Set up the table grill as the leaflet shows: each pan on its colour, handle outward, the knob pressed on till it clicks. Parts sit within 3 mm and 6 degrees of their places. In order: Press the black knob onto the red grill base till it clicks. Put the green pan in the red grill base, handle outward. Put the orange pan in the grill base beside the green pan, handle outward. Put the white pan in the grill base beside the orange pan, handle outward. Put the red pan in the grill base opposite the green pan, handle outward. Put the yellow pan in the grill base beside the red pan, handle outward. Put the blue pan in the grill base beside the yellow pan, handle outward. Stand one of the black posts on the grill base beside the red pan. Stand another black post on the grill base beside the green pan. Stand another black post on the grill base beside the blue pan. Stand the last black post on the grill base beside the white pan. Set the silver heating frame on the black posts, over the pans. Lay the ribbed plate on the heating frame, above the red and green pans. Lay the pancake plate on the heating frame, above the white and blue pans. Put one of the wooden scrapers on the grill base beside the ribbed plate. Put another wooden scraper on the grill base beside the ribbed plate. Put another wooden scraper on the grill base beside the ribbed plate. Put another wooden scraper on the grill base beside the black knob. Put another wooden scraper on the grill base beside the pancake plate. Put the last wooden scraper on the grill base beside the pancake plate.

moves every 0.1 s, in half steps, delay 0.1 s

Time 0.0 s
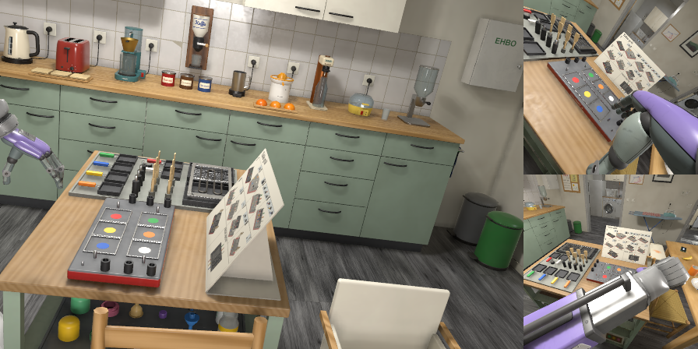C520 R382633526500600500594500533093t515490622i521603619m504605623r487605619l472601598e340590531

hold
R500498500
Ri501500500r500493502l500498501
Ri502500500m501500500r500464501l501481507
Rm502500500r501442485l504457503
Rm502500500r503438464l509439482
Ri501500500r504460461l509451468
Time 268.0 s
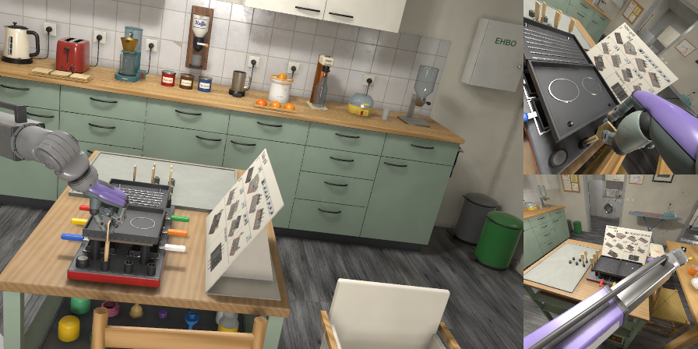C520 R432649512504600500585497552001t515540622i523560622m506552623r492529565l483532557e387603508

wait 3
Rt499505498m500496498r500500499
Rt500502499i500499500m500499499l501500500
Rt500499500i500501500m500501500r499500500l499500500
Rr499500500l499500500
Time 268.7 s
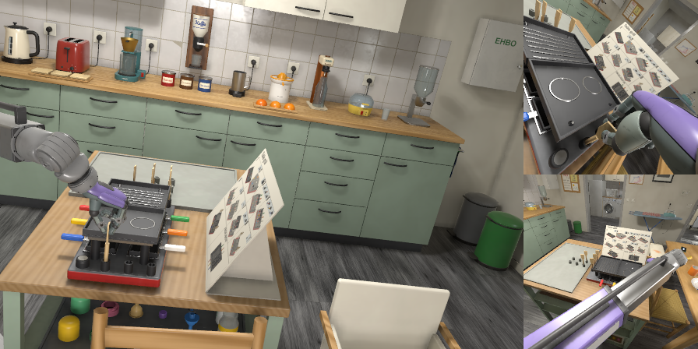C520 R432650512504600500585497552002t515539622i523560622m506552623r492529565l483532557e387604508

Rt500499500i500502500m500501500r500501500l500500501
Rt500499500m500501500r501500500l501500500
Rt500497500i500504500m500503500
Rt500493500i500507501m500508500r500500503l500500502
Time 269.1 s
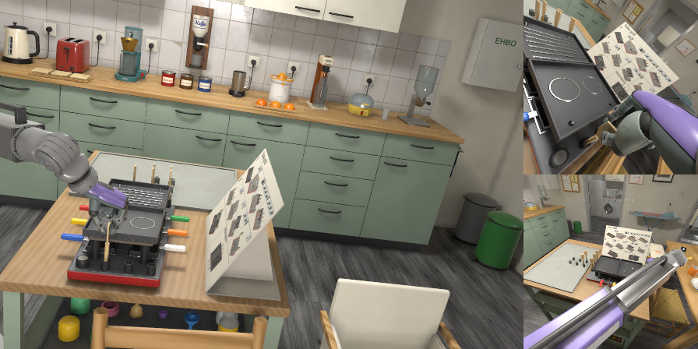C520 R432650512504600500585497552005t515538622i523562623m506554624r492529565l482532557e387604508

Rt500493500i500507500m500511499r499501507l500499506
Ri500504500l500500510
Ri501500500l500500506
Ri501498500m500501500r500501503
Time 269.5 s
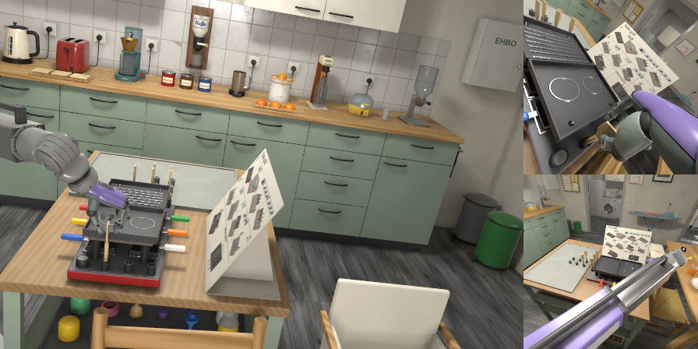C520 R432650512504600500585497552021t515531622i523568623m506565623r491530572l482531564e387604508

R498494501r500501503l500501502
R498478501i500497500r500501503l500501502
R498460504t500498500i500499500m500501500r500501503l500501502
R500456521500502500500r500500503l500501504
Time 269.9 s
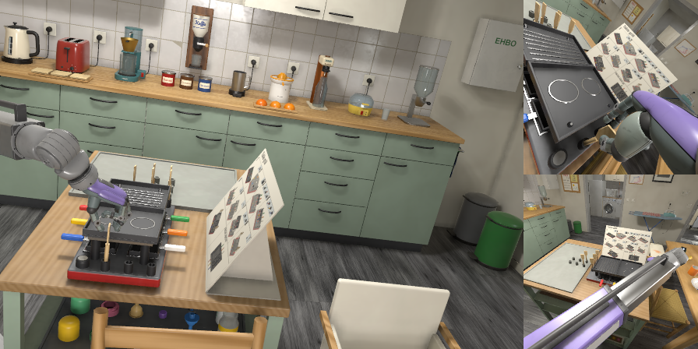C520 R432647512504600500585497552020t515530622i524566623m506565623r491531576l482532567e387602508

R500460543500504500500i500501500
R501472574498506501500
R502484599498508501500
R502492612500508500500
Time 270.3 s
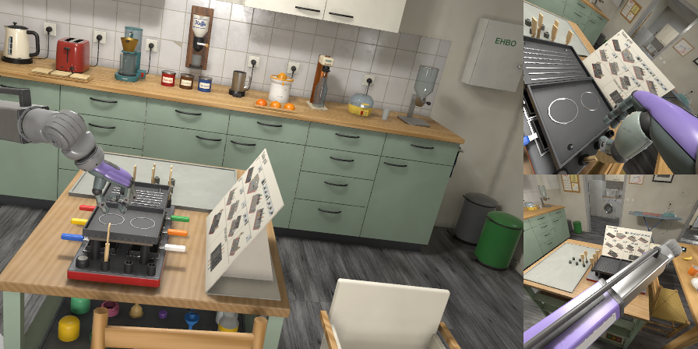C520 R432640523503600499587498549023t515529622i524566623m506566623r491531578l482533570e387595517

R502494612501510502500
R502496612501510502500
R501496613500508500500
R501496613500508500500
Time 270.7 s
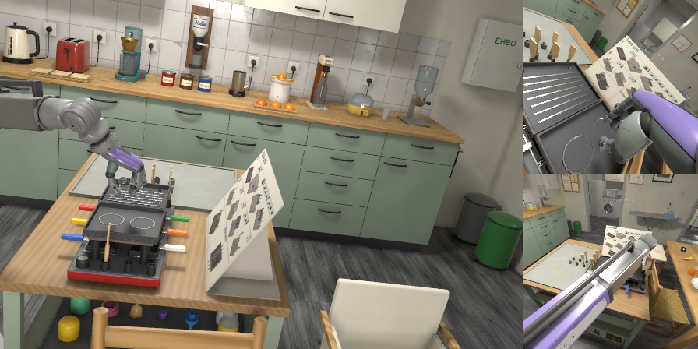C520 R433639547502600499590498543023t515529622i524567623m506566623r491531578l482533570e385595539

R502498612501510502500
R501498611501510502500
R501498611502510499500
R501498611502508499500
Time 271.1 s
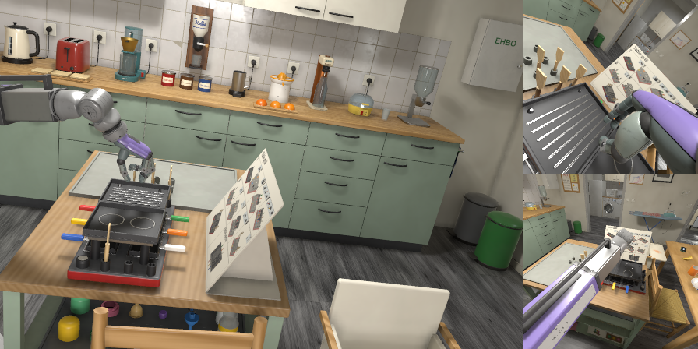C520 R433639571501600499593499536023t515529622i524567623m506566623r491531578l482533570e384594561

R502498612500508500500
R502498612501510502500
R501498611501510502500
R501500611501508502500
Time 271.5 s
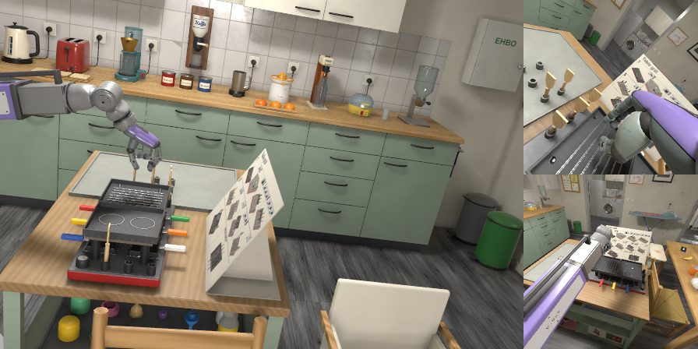C520 R433639595501600499596499529023t515529622i524567623m506566623r491531578l482533570e383594583

R501500611500508500500
R501504611500510500500
R503508609503510500500
R501516605503508500500
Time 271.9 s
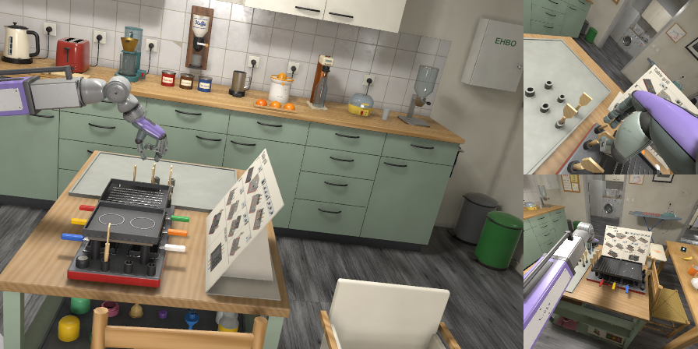C520 R434640619500600499597500522023t515529622i524567623m506566623r491531578l482533570e383595604

R502522594500508500500
R500528561
R498532528
R498522507
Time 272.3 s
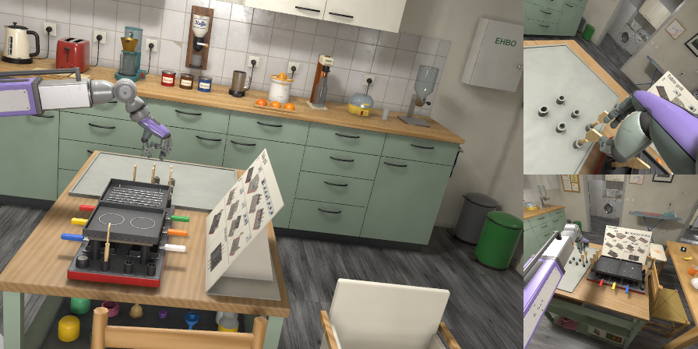C520 R434645636499600499598501518023t515529622i524567623m506566623r491531578l482533570e384599621

hold
hold
hold
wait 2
R499498496
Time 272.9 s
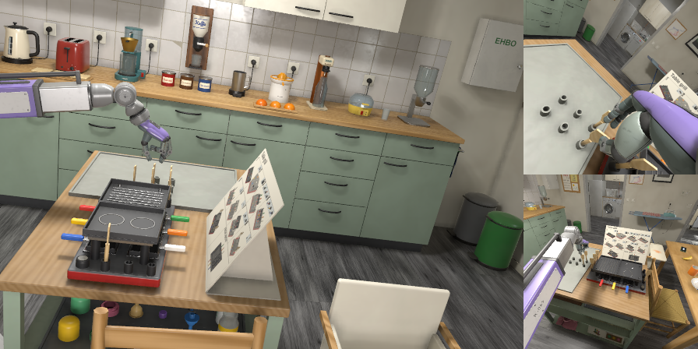C520 R434647636500600499598500518023t515529622i524567623m506566623r491531578l482533570e384601622

hold
hold
hold
R497508497502502499500
R497518497
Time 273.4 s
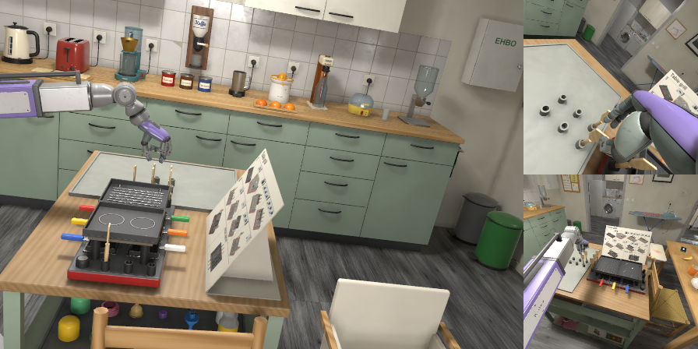C520 R434647636500600499598500518023t515529622i524567623m506566623r491531578l482533570e384601622

R499522498
R500520500t500502500i500497500m500498500
R499520498t500504499i500496499r500500499
R499520498t501508498i499494499m500496499r500499496l501499498
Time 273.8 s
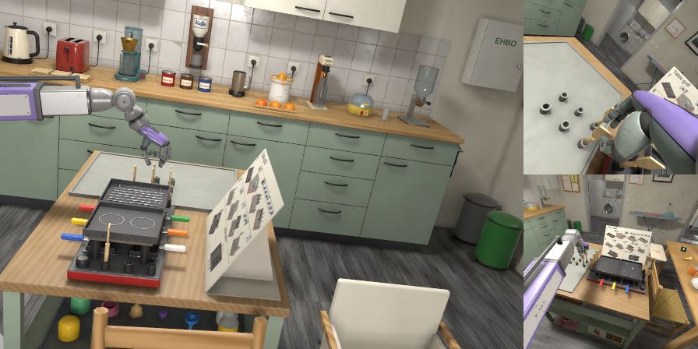C520 R434652636500600500598500517022t515529622i524566623m506566623r491531578l482533570e383605621

R499516498t500501500i500499500m500499500r500500499l500500501
R499508498i500502500
hold
Ri500501500
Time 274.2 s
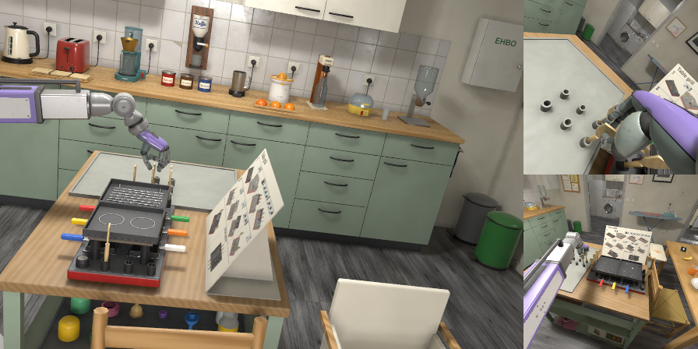C520 R434655636500600500598500517016t515533621i524563623m506564623r492531577l482532570e383608621

Rt500501500i500499500m500499500
Rt500505500i500497500m500495500
Ri500496499
Rt500504500m500495500
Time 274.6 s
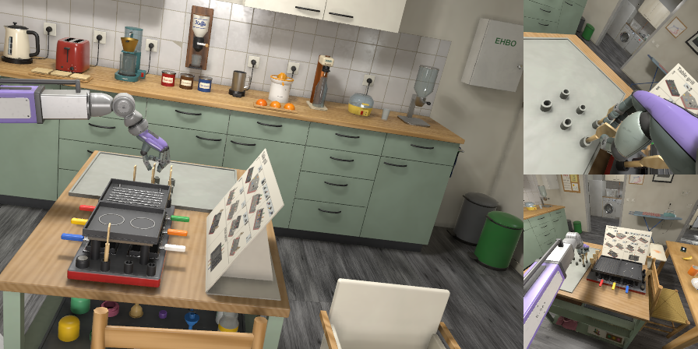C520 R434656636500600500598500517015t515533622i524563623m506562623r491531578l481532570e383608621

Rt500504500i500497499m500495500
Ri500500501m500495500
Rt500504500m500495500
Rt500504500m500495500
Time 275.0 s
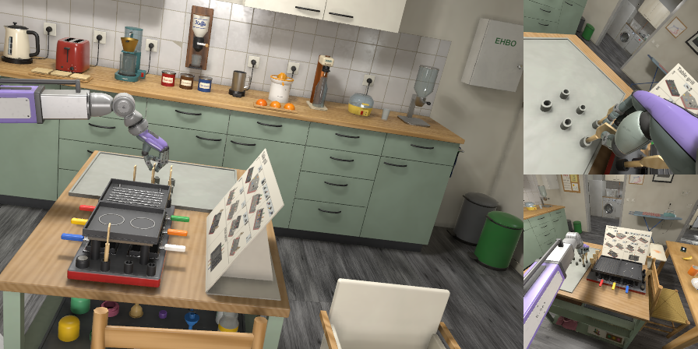C520 R434656636500600500598500517005t515538622i524559622m506556623r491531578l481532570e383608621

Rt500502500i500498500
Rt500499500i500496499m500500499
R499500498i500495499m500501499
Rt500505498i500499500m500497499
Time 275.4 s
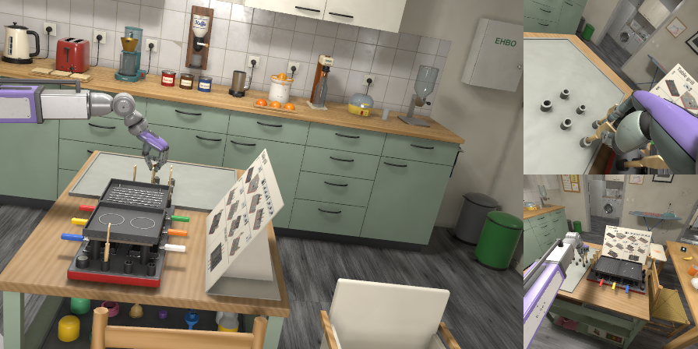C520 R434655636500600500598500517003t515538623i524559622m506553623r491531578l481532570e383608621

Rt501510497i499499500m500494499r500499497l501500498
Rt501511496i499499499m500493498r500499496l502499496
Ri499497499r500499496
Rt500509497m499494497r500499496l502499496
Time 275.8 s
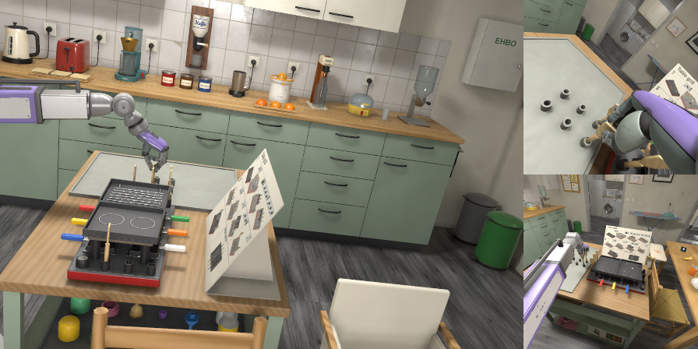C520 R434656636500600500598500517001t516540622i523558622m507553624r492531576l482532568e383608621

Rr500499496l501499496
Rr500499496
Rr500499496l501500496
R499494498r500499496
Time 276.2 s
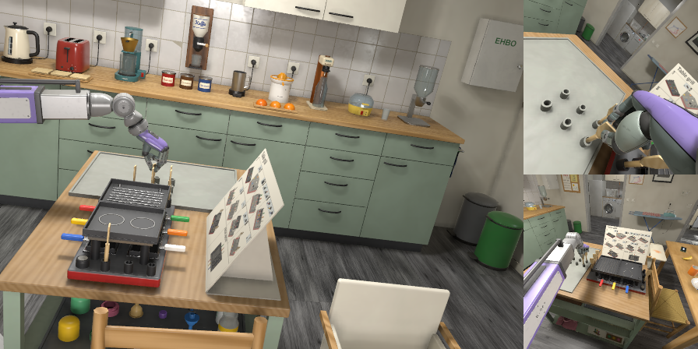C520 R434656636500600500598500517000t516540622i523558622m507552623r492529572l483531563e383608621

R499478498
R499458498r500499496l500500498
R499440498
R499430496
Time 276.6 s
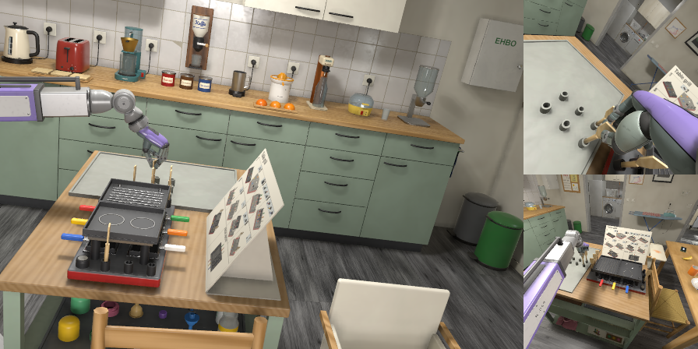C520 R434651636500600500598500517001t516540622i523558622m507552623r492528568l483531560e383604621

R501416492r500500497l501500499
R501404483
R502398469
R503400452501498502500
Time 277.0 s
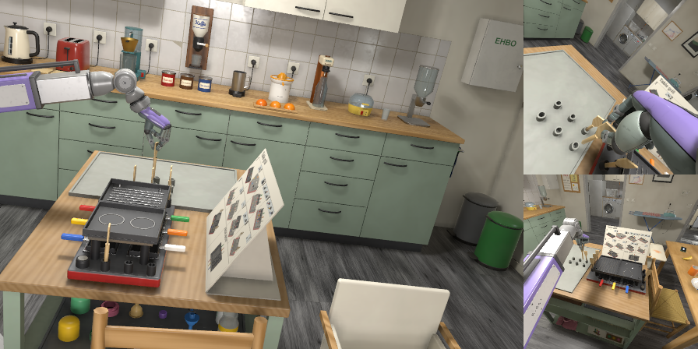C520 R434634634500600500598500517000t516540622i523558622m507552623r492528566l483530558e384590620

R505410432501496502500
R505424418500496500500
R506440404500494500500
R509454394500494500500t499508497m499494497r499501498
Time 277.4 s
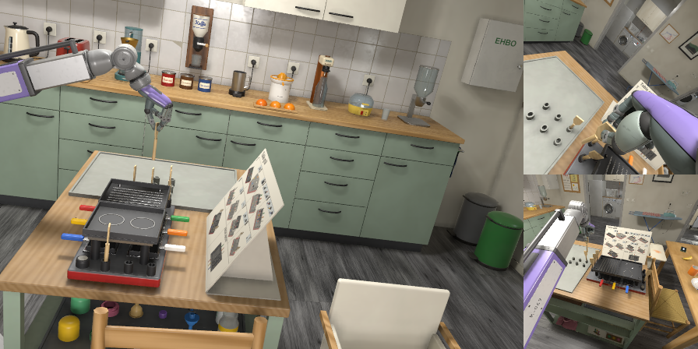C520 R435615621500600500598500519000t516540622i523558622m507552623r492528565l483530558e386574609

R509472389500494500500
R509482389500494500500
R508492387500494500500
R509496386500494500500
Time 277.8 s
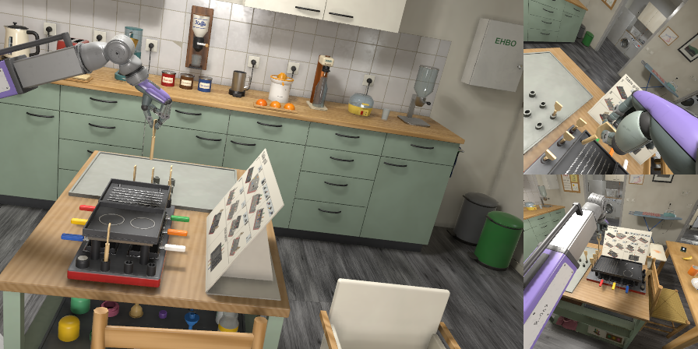C520 R438608598500600501597500524000t515540622i523558622m506552623r492529565l483531557e388568588

R508498384498494501500
R508500387498494501500
R509500386499494498500
R509498386499494498500
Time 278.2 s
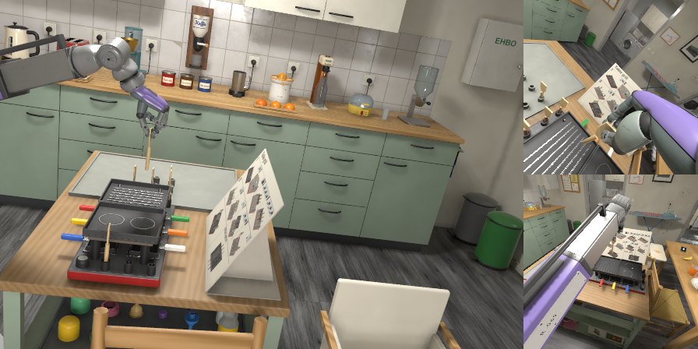C520 R440608574499600501596500529000t515540622i523558622m506552623r492529565l483531557e392567566

R508498384500494500500
R509502389500494500500
R509508389498494501500
R508516387498494501500
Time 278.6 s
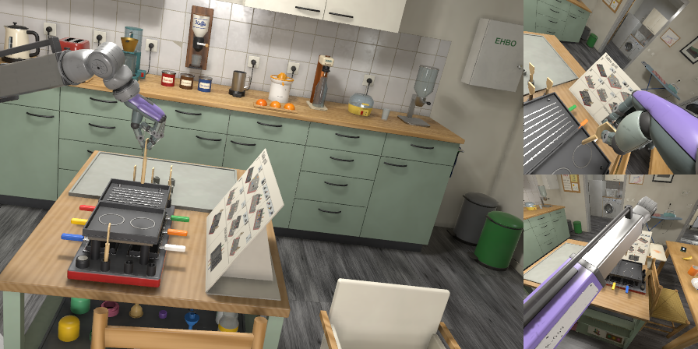C520 R442608550500600501594500533000t515540622i523558622m506552623r492529565l483531557e395567544

R506526391499496498500
R507540396499496498500
R506558410500496500500
R507574422500496500500
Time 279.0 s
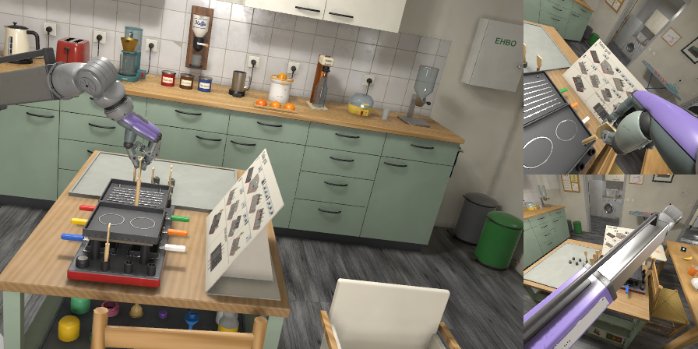C520 R444614526500600501593500537000t515540622i523558622m506552623r492529565l483531557e399572523

R502584445
R501588465497498500500t498508497m500493496
R498576483
R498554494
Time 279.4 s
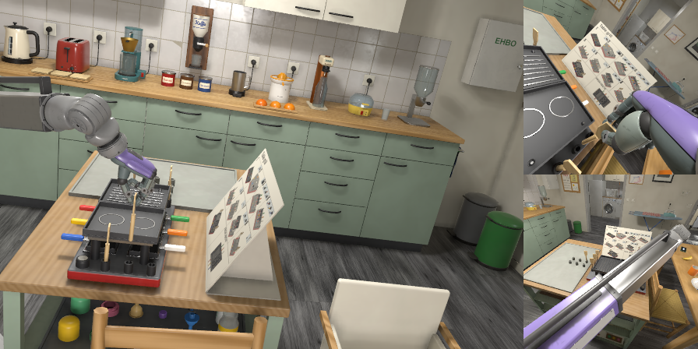C520 R445632513500600501592500539000t515540622i523558622m506552623r492529565l483531557e401587511

R497526500
R498506501
hold
hold
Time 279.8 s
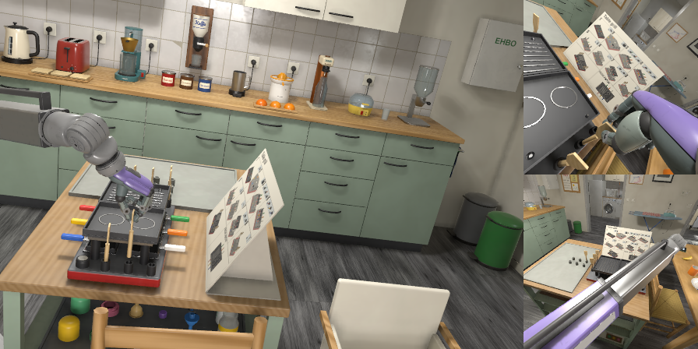C520 R445639512500600500592500539000t515539622i523558622m507552623r492529565l483531557e400593511

Rt499508497i500498500
hold
R498498504
hold
hold
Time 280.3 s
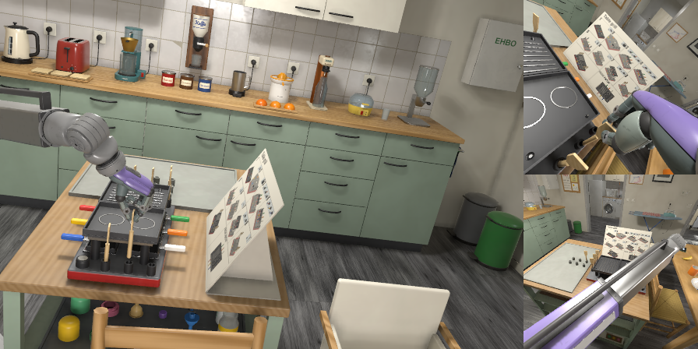C520 R445639512500600500592500539001t515539622i523558622m507552623r492529565l483531557e400593511

hold
R498500501502504499500
R498506501504508499500
R498512501504508499500
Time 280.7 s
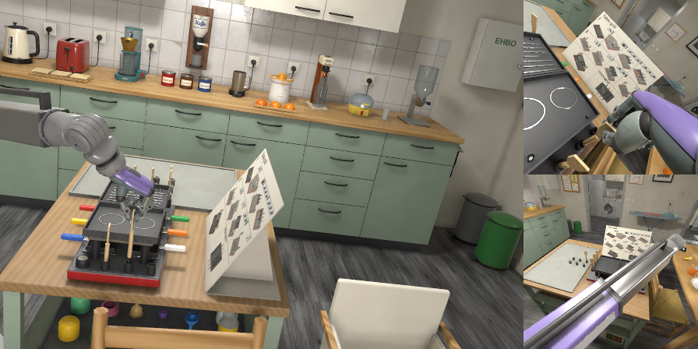C520 R445640513500600501593500538001t515539622i523557622m507552623r492529565l483531557e400594511

R498516501
R498520501
R498522501
R498522501
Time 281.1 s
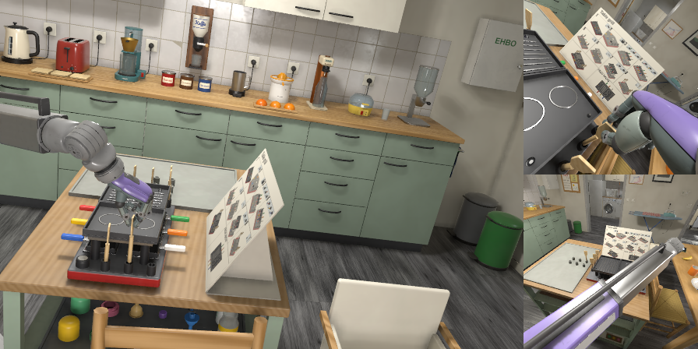C520 R445644513500600502594499535001t515539622i523557622m507552623r492529565l483531557e399597511

R498520501
R500518500
R500514500
R498510501
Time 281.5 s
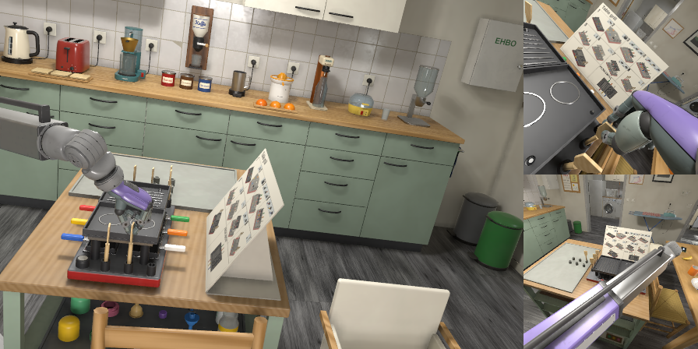C520 R446648513500600502594499535001t515539622i523557622m507552623r492529565l483531557e399601511

R498506501
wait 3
R498498501t500506498i500499500m499495498l500500501
Rt500502499m500498499r500500499l500500501
Rt500499500i500501500m500501500r501500500l501500500
Rr501500500l501500500
Rt500499500i500501500m500501500r499500500
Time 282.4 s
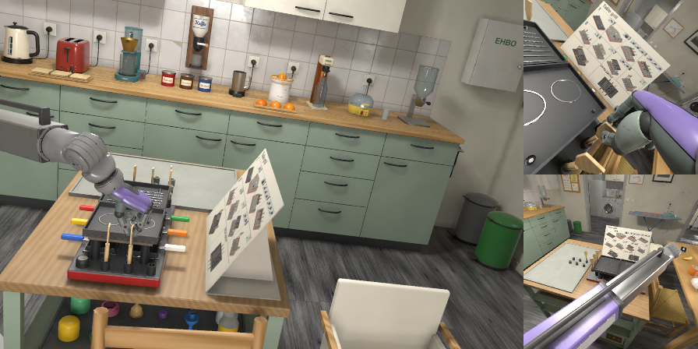C520 R446650513500600502594499535002t516538622i524558622m507553623r492529565l483531557e399603511

Ri500502501m500501500r499500500
Rt500497500i500503501m500503500
Rt499494500i500507501m500508500r500500503l500500502
Rt500493500i500507501m500511500r500501505l500500505
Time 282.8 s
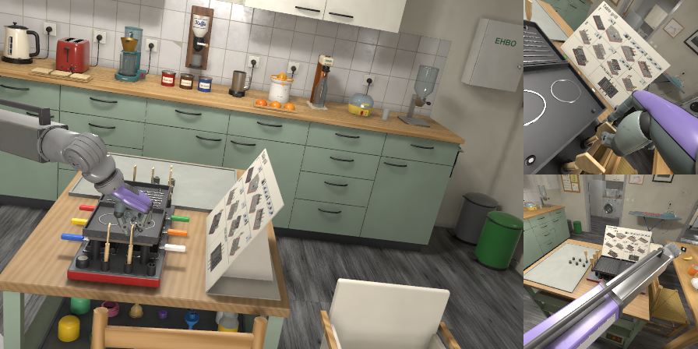C520 R446650513500600502594499535007t515536623i524561622m507555623r492529566l483530557e399603511

Rm499508500r500501505l500501510
Ri500501500
Rr499501503l500501505
Rr499501503
